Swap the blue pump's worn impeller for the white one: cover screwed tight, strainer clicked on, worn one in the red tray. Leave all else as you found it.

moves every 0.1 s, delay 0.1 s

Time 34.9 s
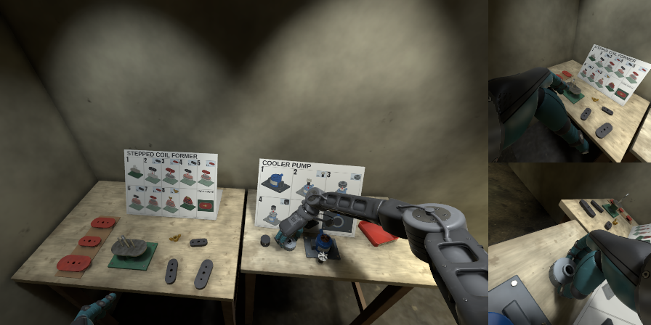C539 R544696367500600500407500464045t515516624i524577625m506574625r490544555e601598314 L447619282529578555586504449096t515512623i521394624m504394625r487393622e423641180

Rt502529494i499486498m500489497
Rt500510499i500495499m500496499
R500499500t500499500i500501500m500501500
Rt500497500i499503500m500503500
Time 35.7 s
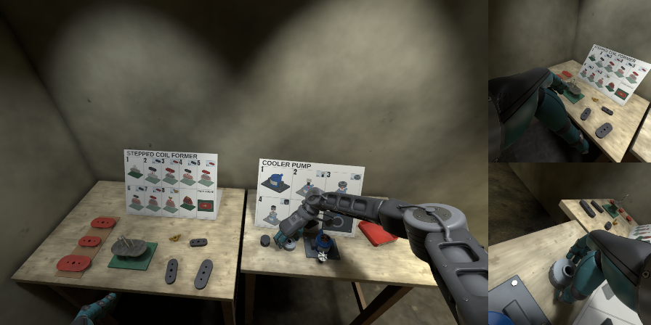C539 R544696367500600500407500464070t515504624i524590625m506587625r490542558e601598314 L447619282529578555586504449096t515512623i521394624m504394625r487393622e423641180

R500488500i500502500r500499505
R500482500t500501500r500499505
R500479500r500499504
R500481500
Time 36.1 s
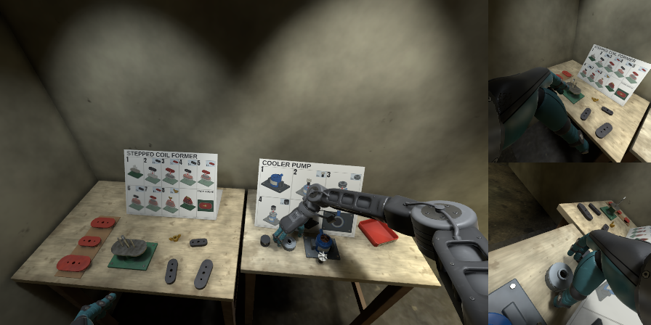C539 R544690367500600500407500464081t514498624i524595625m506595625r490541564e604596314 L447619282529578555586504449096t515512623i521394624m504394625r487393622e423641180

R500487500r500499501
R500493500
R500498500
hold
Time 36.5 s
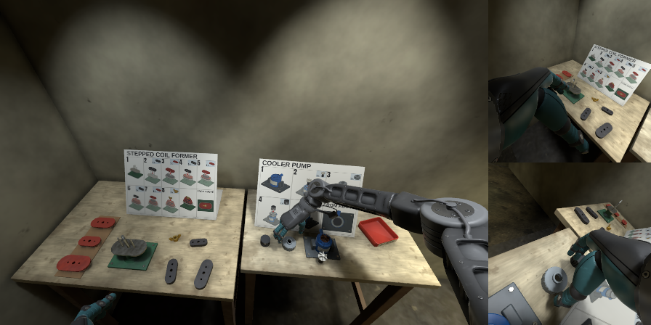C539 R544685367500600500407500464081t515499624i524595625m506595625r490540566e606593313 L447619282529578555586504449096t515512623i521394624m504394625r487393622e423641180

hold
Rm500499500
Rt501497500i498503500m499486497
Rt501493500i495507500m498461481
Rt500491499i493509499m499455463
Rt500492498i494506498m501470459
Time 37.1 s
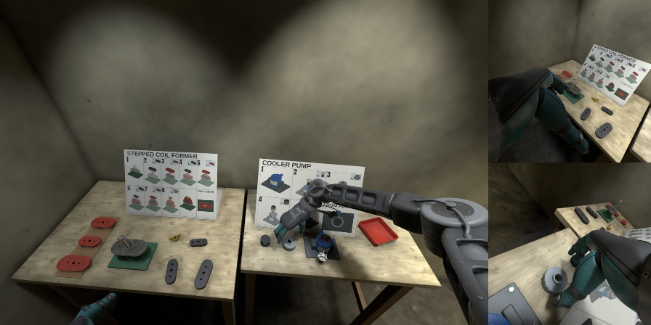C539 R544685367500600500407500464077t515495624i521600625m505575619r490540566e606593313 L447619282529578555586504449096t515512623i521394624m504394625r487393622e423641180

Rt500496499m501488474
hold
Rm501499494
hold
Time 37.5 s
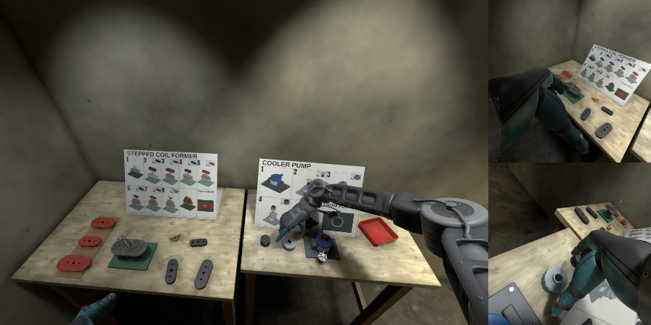C539 R544685367500600500407500464070t515488623i516602625m506544579r490540566e606593313 L447619282529578555586504449096t515512623i521394624m504394625r487393622e423641180

R500495500t500511501i499489500
R501486499m500500499
R510478497505502501500t500514501i500490500
R523475494511504503500t500512500i500490500
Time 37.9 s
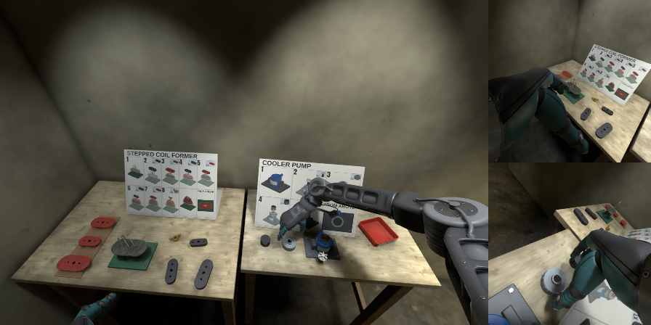C539 R544682367500600500407500464056t515497624i515592626m506544575r490540566e608592313 L447619282529578555586504449096t515512623i521394624m504394625r487393622e423641180

R537479490517506504500t500512500i500495500
R545488488522508506500t500505500i500497500
R548494487524508507500t500504500i500497500
R547497487523508506500t500506500i501493500m500500499e537478455
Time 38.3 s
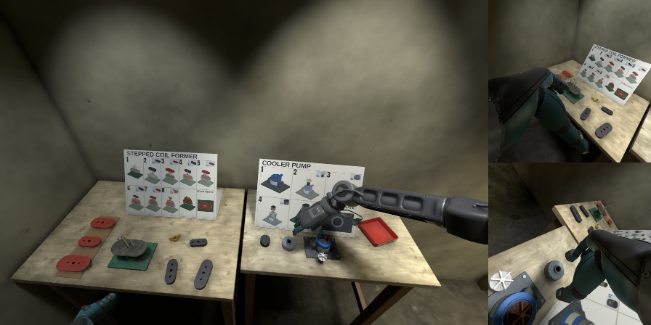C539 R558673365495597525404502473039t515510624i515585626m506544575r490540566e628581298 L447619282529578555586504449096t515512623i521394624m504394625r487393622e422641180

R540498490519507505500t500502500i500497500e527488462
R528499493514505504500t500509499i500491499m500500499r500500499
R516500496509503502500t500499500i500502500m500499500r499500500
Rm500500501r500500501
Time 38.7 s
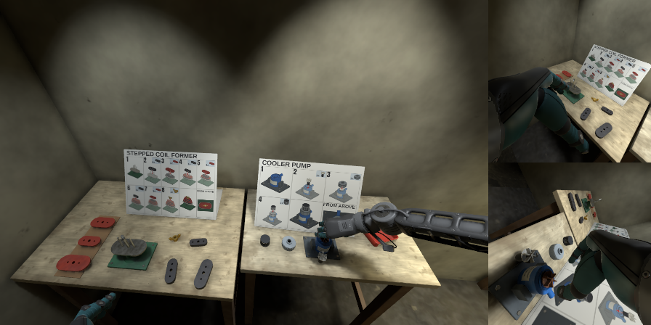C539 R575672361491585552401500483031t515515624i515578625m506544574r490540566e640575282 L447619282529578555586504449096t515512623i521394624m504394625r487393622e422641180

R501500500i500505500r500500501
hold
hold
R501503501500494500500t500506500i500490500
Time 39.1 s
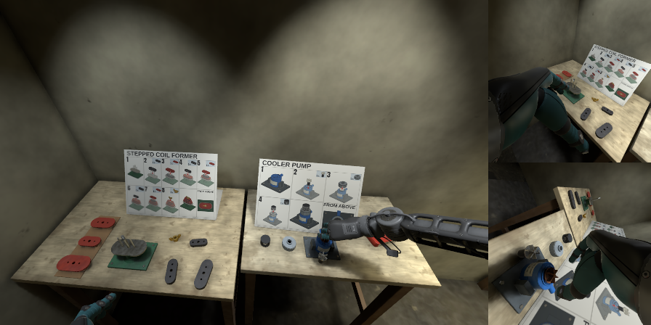C539 R577672361491583555401500484034t515513625i515581625m506544575r490540566e641575280 L447619282529578555586504449096t515512623i521394624m504394625r487393622e423641180

R501506502500489500500
R501508503500485500500t500506500i500495500
R501511503500483500500t500504500i500497500
R501512504500486500500t500504500
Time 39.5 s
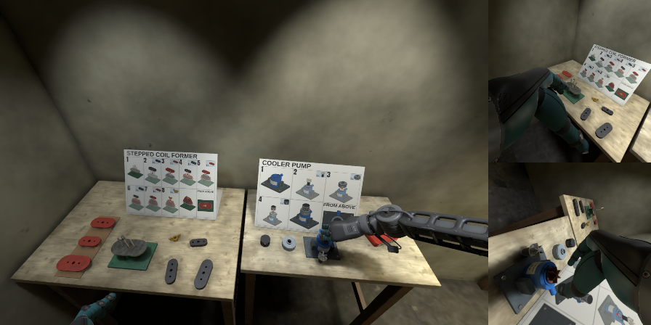C539 R577674362483583553405500470025t515518625i515573625m506544575r490540566e639577283 L447619282529578555586504449096t515512623i521394624m504394625r487393622e423641180

R500511504500490500500t500502500i500497500m500500499
R500511503t500507499i500492499m500500498r500500498
R499509503500498500500t500501500i499500500m500499500r500500499
R500506501i500502500m500500501r500500501
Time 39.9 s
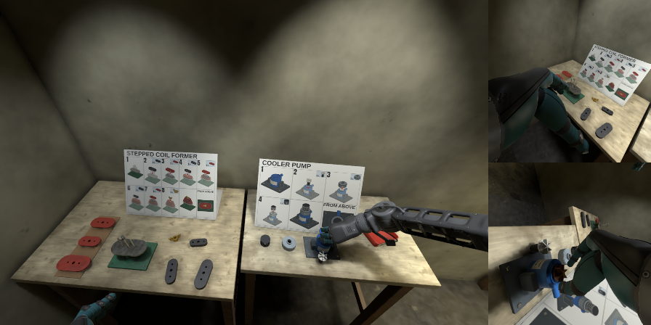C539 R577679363475583550411500455018t515523624i515569625m506544574r490540566e635580289 L447619282529578555586504449096t515512623i521394624m504394625r487393622e423641180

Rr500500501
R500500500
hold
Rt500506500i500495500
hold
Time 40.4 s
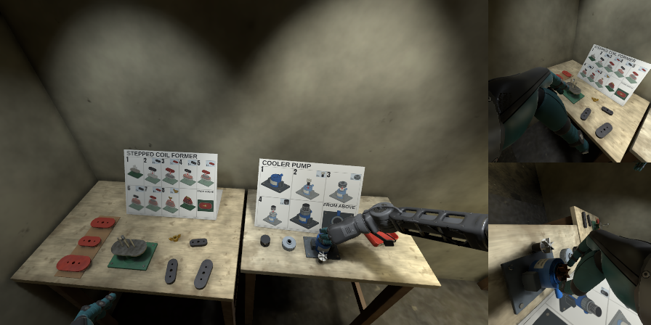C539 R577680363475583550411500455019t515523625i515570625m506544575r490540566e634580291 L447619282529578555586504449096t515512623i521394624m504394625r487393622e423641180

Rt500506500i500495500
Rt500505500i500495500
Rt499500500i500495500
Rt500503499i500497499
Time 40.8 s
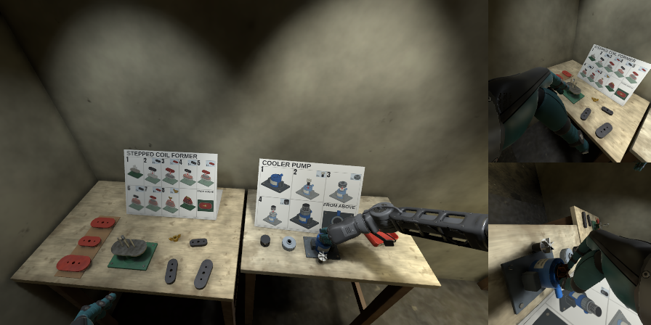C539 R577680363475583550411500455010t516529625i515565626m506544575r490540566e634580290 L447619282529578555586504449096t515512623i521394624m504394625r487393622e423641180

Rt500507498i501494498m500500497r500500498
Rt500507498r500500497
Rt500506499m500500497r500500497
R500501500t500505499i500496499m500500497r500500497
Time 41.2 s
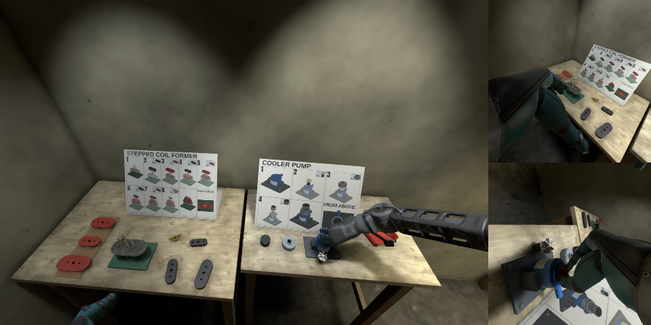C539 R577680363475583550411500455006t516531624i516562625m507544572r490540564e635580290 L447619282529578555586504449096t515512623i521394624m504394625r487393622e423641180

R500502500m500500497r500500497
R500503500t500505499i500495499m500500497r500500497
R500502500t501506499m500500497
R500493500t501507498i501493498m500500497r500501498
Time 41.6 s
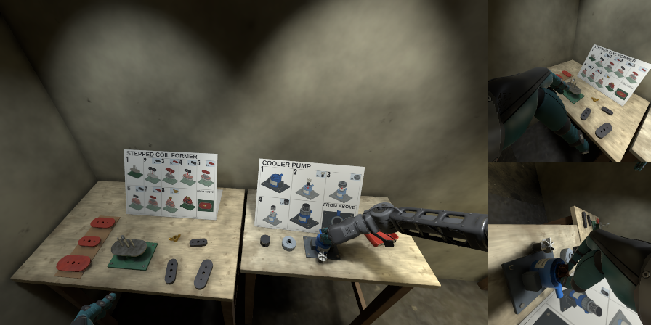C539 R577681363475583550411500455006t515532624i515561625m507544569r490540560e634580291 L447619282529578555586504449096t515512623i521394624m504394625r487393622e422641180

R499482500t501509498i501492498m500500497r500501498
R500475500t500507498i501494498m500500497r500501498
R503475501500501500500t500505499i501496499r500501498
R513480504499505500500r500501499
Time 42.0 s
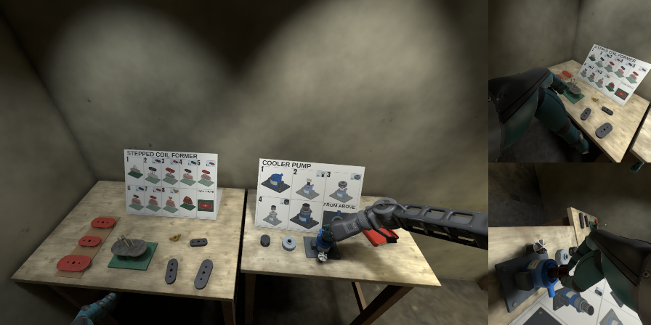C539 R577674363475583550411500455005t515532624i515561625m507544565r490541558e637578287 L447619282529578555586504449096t515512623i521394624m504394625r487393622e423641180

R525486507499509500500t500506499i500495499r500501500
R538496509499512500500i500494499m500500501e508499487
R545505511499514500500e506502490
R548509512499516500500e504502494
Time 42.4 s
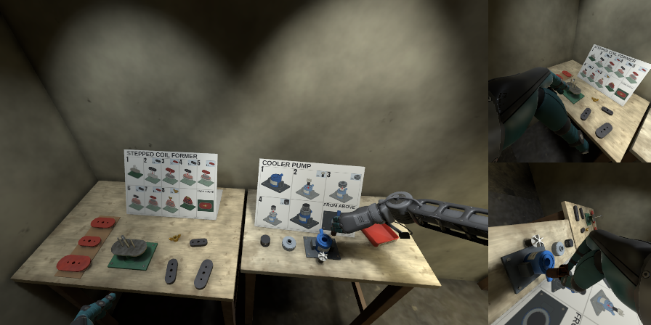C539 R587668366481584551406500466005t515533624i515562625m507544564r490542557e640577282 L447619282529578555586504449096t515512623i521394624m504394625r487393622e422642180

R548509513499516500500t500507498i501493498e502502496 Le500500499
R548509513499516500500
R548509513499516500500
R548509513499516500500
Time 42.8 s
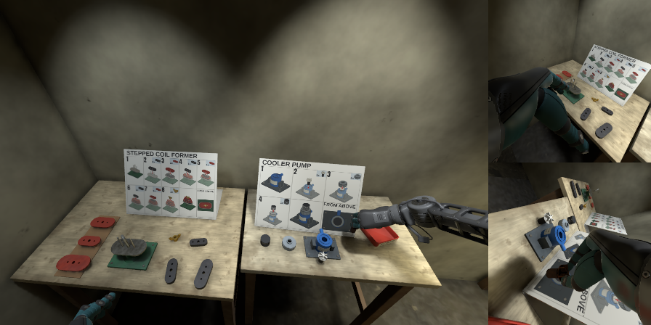C539 R609672372494585553401499489005t515533624i515561625m507544565r490543557e641577280 L447618282529578555586504449096t515512623i521394624m504394625r487393622e422641180

R547508513499516500500
R545508512499516500500
R542507511499514499500t501508498i501492498
R532505509499510499500
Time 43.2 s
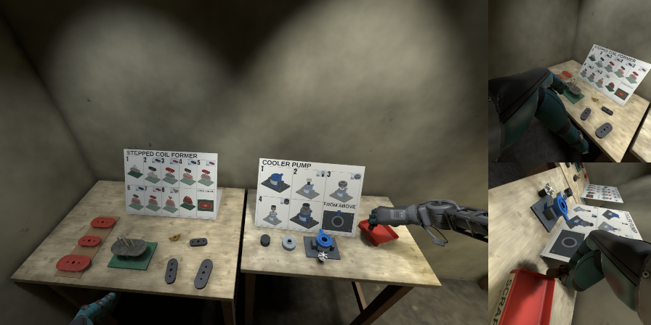C539 R630676378506586551401499514005t515533624i515562625m507544565r490543557e639579283 L447618282529578555586504449096t515512623i521394624m504394625r487393622e423641180

R521503506500507499500r500500501
R510502503e497499506
R503501500500502500500t501507498i501493498
hold
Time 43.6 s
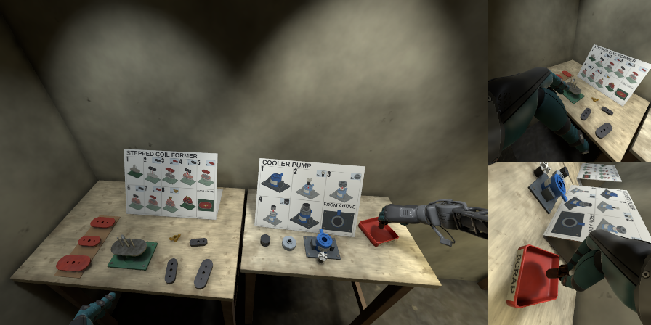C539 R640677381512586549403500524004t515533624i515561626m507544565r490543558e637580286 L447618282529578555586504449096t515512623i521394624m504394625r487393622e423641180

hold
R500509500501499500500
R501517499502499501500
R500518499503499502500
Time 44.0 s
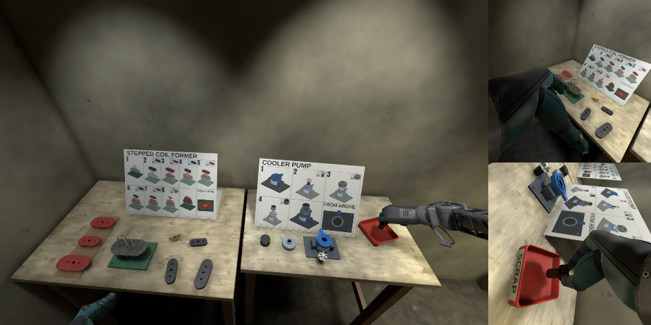C539 R640679380512586549403499525005t515533624i515561626m507544565r490543558e636581287 L447619282529578555586504449096t515512623i521394624m504394625r487393622e423641180

R501517499503499501500
R501512501
R501508501501500500500
hold
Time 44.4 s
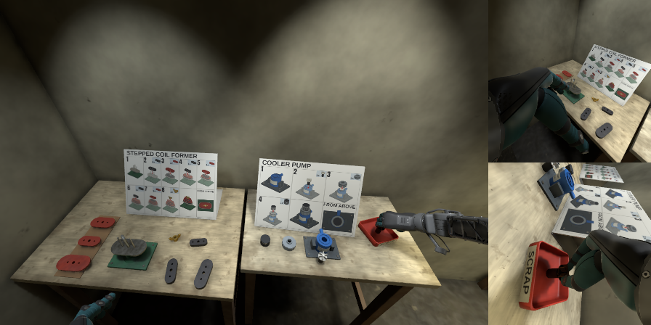C539 R640686380510584553403497523004t515533624i515561626m507544565r490543558e631584294 L447619282529578555586504449096t515512623i521394624m504394625r487393622e423641180

hold
R500500500
hold
Rt500506498
Rt500500499i500499499m500500502r500499502
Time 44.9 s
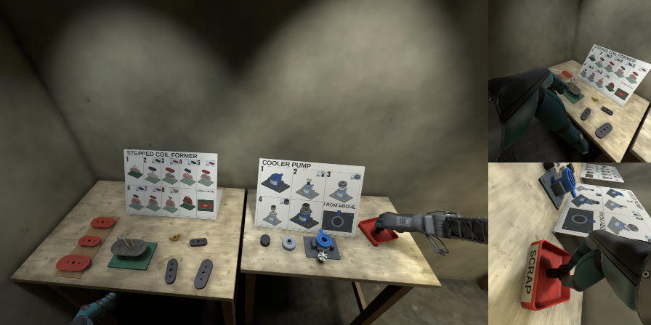C539 R641687380510584553403496524005t515533624i515561626m507544565r490543558e630584295 L447619282529578555586504449096t515512623i521394624m504394625r487393622e423641180

R501499500t500488500i500511500m500498504r500499505
Rt500481500i500519500m499500505r500498507
R500499500t500482500i500518500m499500504r500499505
Rm500501506r500499503
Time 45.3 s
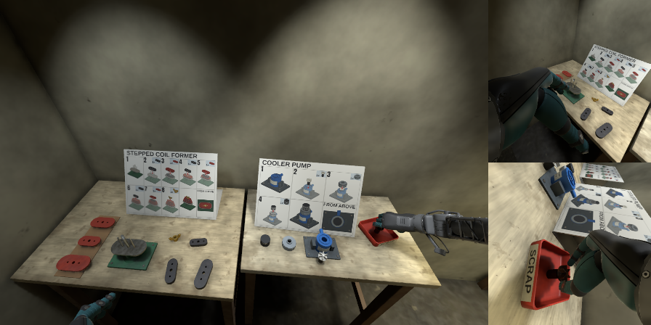C539 R641687380510584553403496524025t515519624i515576626m506543569r490541564e630584295 L447619282529578555586504449096t515512623i521394624m504394625r487393622e423641180

R500499500t500496500i500503500
R500491500
R498483498
R491476494499501500500
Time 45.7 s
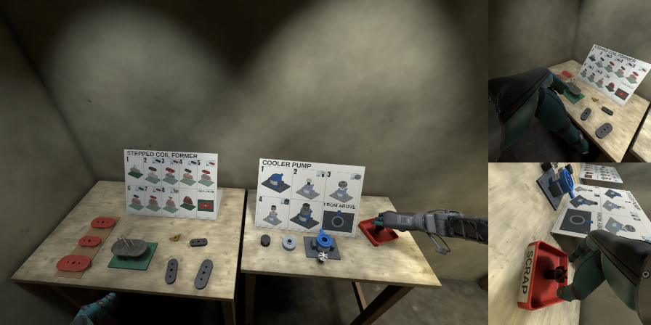C539 R641684380510584553403496524035t515512624i515581625m507544574r490540566e632583293 L447619282529578555586504449096t515512623i521394624m504394625r487393622e423641180

R482473491
R468480486500501500500
R456491481500501500500
R450498479500502500500
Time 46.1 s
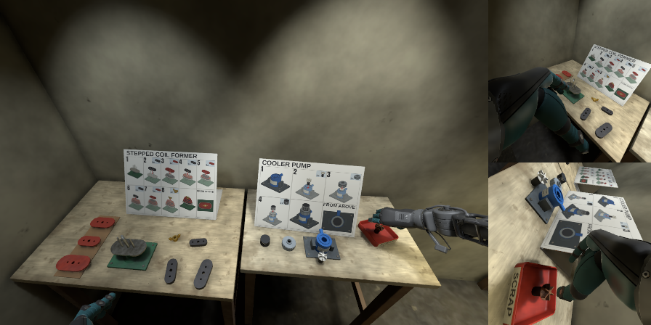C539 R630675375511584552403497525035t515512624i515581625m507544575r490540566e641577279 L447619282529578555586504449096t515512623i521394624m504394625r487393622e422641180

R450500478500502499500
R450500478499501499500
R450501477499501500500
R450501477499502500500
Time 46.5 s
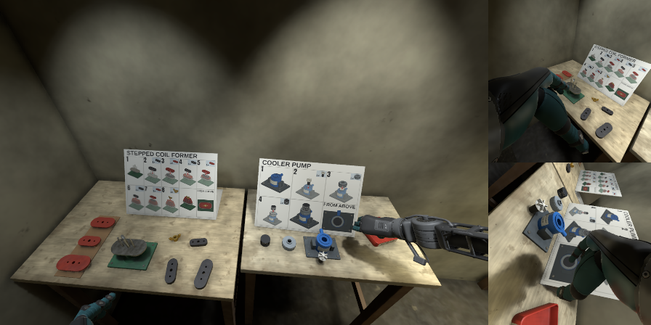C539 R608675365514584552404499528035t515512624i515581625m507544575r490540566e644572273 L447619282529578555586504449096t515512623i521394624m504394625r487393622e423641180

R450501477499502500500
R450501478500502500500
R450501478500502499500
R452502479
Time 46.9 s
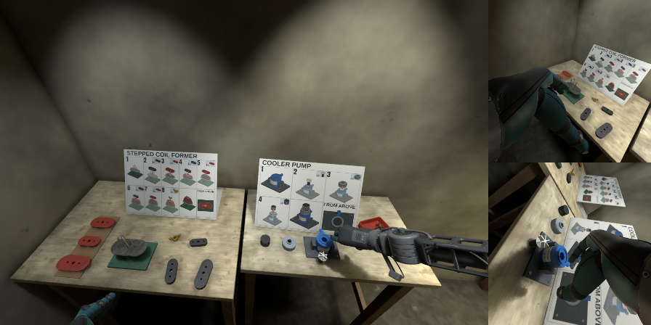C539 R587675355516584551405499532035t515512624i515581625m507544575r490540566e645573272 L447619282529578555586504449096t515512623i521394624m504394625r487393622e423641180

R457504481499501500500e495508513
R473510488e495508515
R488515494e495509510 Le500500500
R497510498500500500500
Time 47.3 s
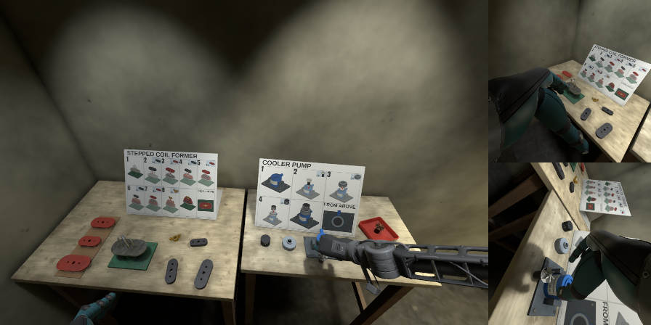C539 R572678348518585550406500533035t515512624i515581625m507544575r490540566e643576277 L447619282529578555586504449096t515512623i521394624m504394625r487393622e423641180

hold
hold
R501505501t500506500i500495500
R502509502500499500500
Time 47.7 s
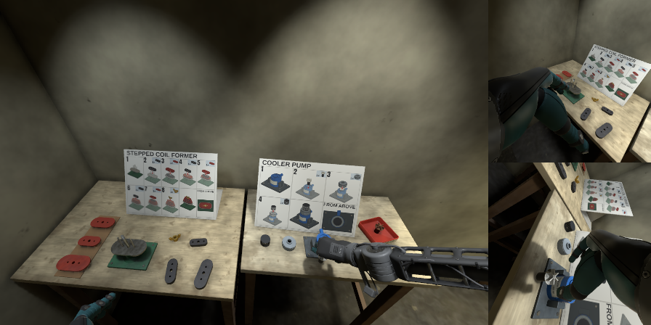C539 R571680348518585550406500533035t515512624i515581625m507544575r490540566e642578278 L447619282529578555586504449096t515512623i521394624m504394625r487393622e423641180

R501510503t500505500i500495500
R501510502500499500500t500504500i500495500
R502509502500499500500t500503500i500495500
R502509502t500503500i500495500e496500508
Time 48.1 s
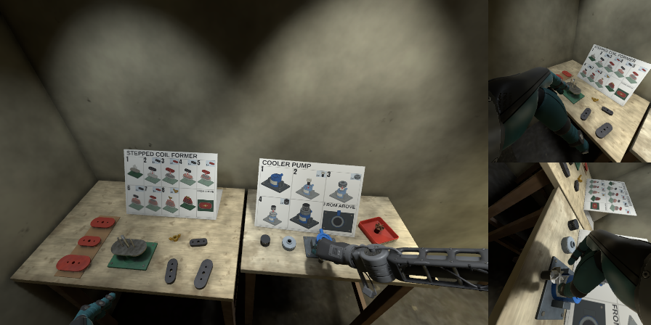C539 R572684349517585551405500532025t515519624i515574625m507544575r490540566e641580280 L447619282529578555586504449096t515512623i521394624m504394625r487393622e423641180

R501508503t500504500i500495500
R500507502t500504500i500495500
R501505502t500504500i500495500
R501505501t500504500i500495500
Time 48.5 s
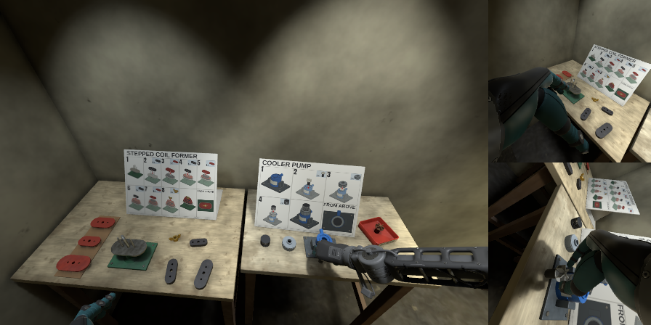C539 R572688350517585551405500531017t515523624i515568626m507544575r490540566e640581282 L447619282529578555586504449096t515512623i521394624m504394625r487393622e423641180

R500504501t500504500i500495500e497499506
R500502501t500504500i500494500e497497506
R500502500t499504500i500494500e498497504
R500502500t500505500i501494500
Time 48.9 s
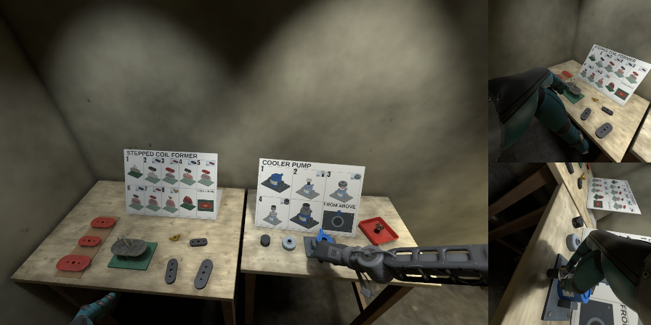C539 R572689350517585550405500531010t515527624i515562626m507544575r490540566e639580284 L447619282529578555586504449096t515512623i521394624m504394625r487393622e423641180

R501502500t501502500i501496499
R501502500t501506498i501492497m500500498r500500498
Rt502511497i502488496m500500497r500500497
Rt501512497i502489496m500500497r500500497
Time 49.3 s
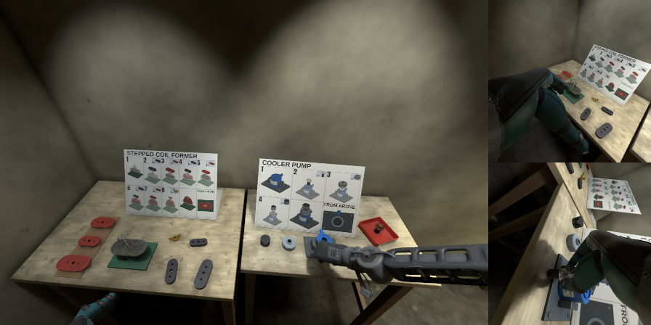C539 R572689350517585551405500531008t515528624i516560626m507544573r490540565e638580285 L447619282529578555586504449096t515512623i521394624m504394625r487393622e423641180

R501500500t501512497i502488496m500500497r500500497
R501493499500498500500m500500497r500500497
R501485499499497500500m500500497r500500497
R501476499499496500500t501508498i501493498m500500497r500500497
